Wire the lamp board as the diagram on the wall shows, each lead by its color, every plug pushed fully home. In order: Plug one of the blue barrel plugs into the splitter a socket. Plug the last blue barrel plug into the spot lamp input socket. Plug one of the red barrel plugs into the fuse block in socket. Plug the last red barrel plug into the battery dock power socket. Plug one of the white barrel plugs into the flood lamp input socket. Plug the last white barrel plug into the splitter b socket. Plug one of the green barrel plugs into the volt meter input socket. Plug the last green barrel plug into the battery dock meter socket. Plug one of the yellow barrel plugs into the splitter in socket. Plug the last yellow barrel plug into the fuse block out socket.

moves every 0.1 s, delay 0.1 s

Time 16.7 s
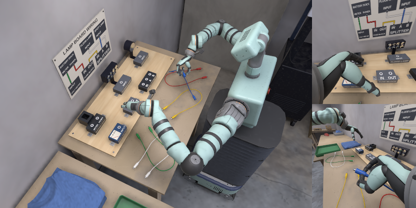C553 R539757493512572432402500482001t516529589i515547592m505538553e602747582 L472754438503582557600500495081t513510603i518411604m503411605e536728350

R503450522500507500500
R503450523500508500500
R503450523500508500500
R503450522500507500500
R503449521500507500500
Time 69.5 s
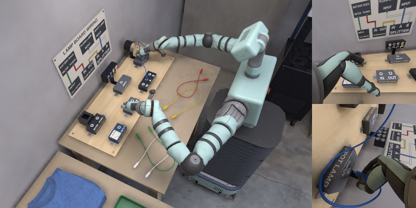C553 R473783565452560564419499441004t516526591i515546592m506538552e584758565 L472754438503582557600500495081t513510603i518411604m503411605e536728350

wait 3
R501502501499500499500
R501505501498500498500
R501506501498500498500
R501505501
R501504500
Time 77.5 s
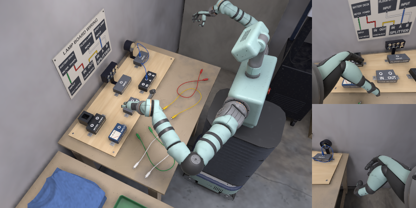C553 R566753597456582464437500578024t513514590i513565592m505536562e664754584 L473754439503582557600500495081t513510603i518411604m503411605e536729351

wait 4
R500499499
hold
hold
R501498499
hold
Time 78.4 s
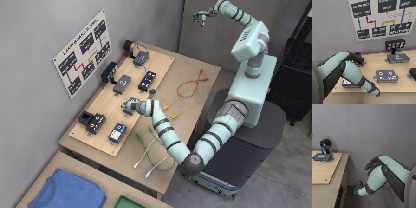C553 R566753597456583464437500578024t513514590i513565592m505536562e664754584 L472754439503582556600500495081t513510603i518411604m503411605e536729351

B500501500
R501499499 B500510500
B499524500
B499537500
B499541500
B499535500
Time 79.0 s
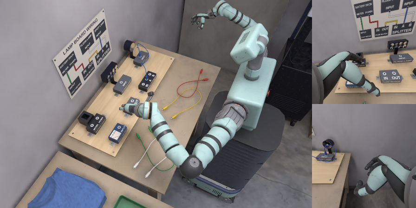C553 R562754590456582464437501578024t513514590i513565592m505536562e660753576 L469753432502583556600500495081t513510603i518411604m503411605e532728342

B499520500
hold
hold
hold
hold
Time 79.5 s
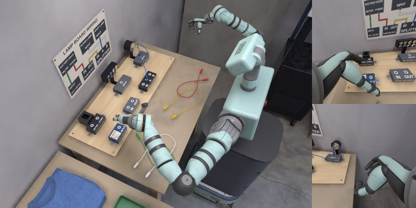C553 R558754580456583464437500578024t513514590i513565592m505536562e656754566 L465754422502583556600500495081t513510603i518411604m503411605e527729334

R498495492501500500500
hold
hold
hold
hold
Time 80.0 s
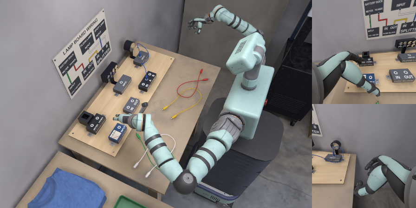C553 R557753579456583465437500578024t513514590i513565592m505536562e656754567 L464754421503582557600500496081t513510603i518411604m503411605e528729333

Lm500501500
Li498500500m500516499
Li497500500m500537488
Li496500500m501547468
Li497500500m502535463
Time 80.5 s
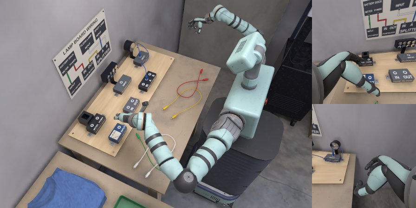C553 R558753579456583464437500578024t513514590i513565592m505536562e656754567 L465754422503582556600500495078t513510603i516411604m503429603e527729334

hold
Li499500500
Lm500501494
Lm500500496
L506497504t500494501i500506501m500500497
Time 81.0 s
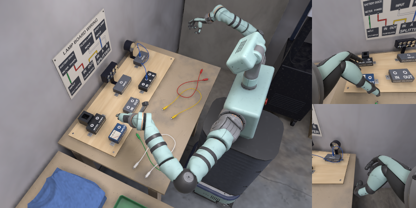C553 R558753580456583464437500578024t513514590i513565592m505536562e656754567 L465754422503582556600500495060t513511603i513411604m505464566e527729334

L515494512502501499500t500491500i500511498
L524490521504502498500t500488494i500511494
L532487528506503496500t500487488i500512487
L536486532508505495500t500489488i500511489
L536487534508507495500t500490491i500509493
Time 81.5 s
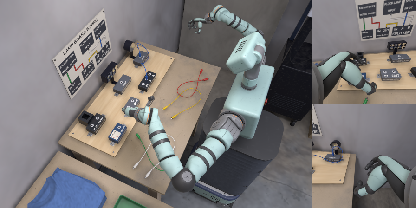C553 R558753579456583464437500578024t513514590i513565592m505536562e656754567 L472751429505580560600498494042t513499601i513424601m505464563e526729335

L536489535508507495500t500490498i501508498m500500498
L536490535507508495500t500501499i500499499m500500499
L536492535506509495500t500498499i500501500
L536494535506509496500t500500499i500499500m500500501
L536496536506509496500i500501500
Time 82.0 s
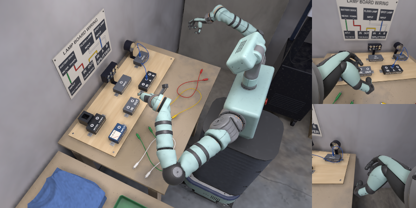C553 R558753579456583464437500578024t513514590i513565592m505536562e656754567 L494745450522570568597490479026t513488591i513435591m505464562e517734344

L536498536505510496500e478518533
L537501535504511497500e480519536
L536504535504512498500e482519539
L536506535504512499500e485519540
L536508535503512499500e487520541
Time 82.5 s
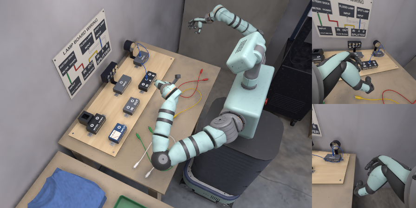C553 R558753580456583464437500578024t513514590i513565592m505536562e656754567 L514745470539562568590487459024t513486591i513435591m505464562e506742362

L535510535503513499500e492521543
L535513534502514500500e495523543
L534516533502514501500
L533519533502514502500
L533521532502514502500
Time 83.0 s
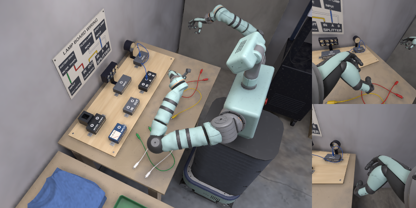C553 R558753580456583464437500578024t513514590i513565592m505536562e656754567 L532751488554559559579488440024t513486591i513435591m505464562e501754386

L532523530501515503500
L531526529501515504500
L530528528501515504500
L529530527501516505500
L528532526501516506500
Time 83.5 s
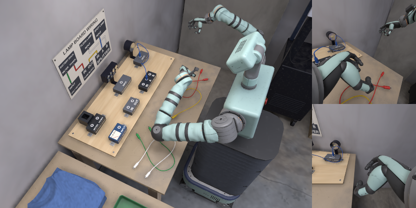C553 R558753580456583464437500578024t513514590i513565592m505536562e656754567 L553766507566562541557494418024t513486591i513435591m505464562e506765406

L527534524500516506500
L526536521500516507500
L523535518501514506500
L519532513501511505500
L514526508500506504500
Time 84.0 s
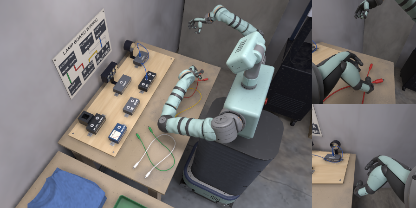C553 R558753580456583464437500578024t513514590i513565592m505536562e656754567 L568786519569570521530499405024t513486591i513435591m505464562e514771421

L510519504500502502500
L506511501
hold
L500499499
hold
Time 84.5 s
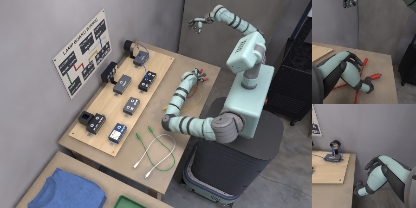C553 R558753580456583464437500578024t513514590i513565592m505536562e656754567 L573795522567572517524500403024t513486591i513435591m505464562e519775424

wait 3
L500498497
hold
hold
L502500499500501500500t500501500
L509504500t501496500i501505500
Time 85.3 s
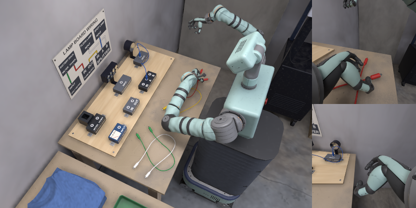C553 R558753580456582464437500578024t513514590i513565592m505536562e656754567 L573795521567572517525500403024t513486591i513435591m505464562e519775424

L517508500500501500500
L517512500500502500500i500505500
L513515499t500498500i500505500
L507513499501501500500t500498500i500505500
L502509499t500498500i501505500
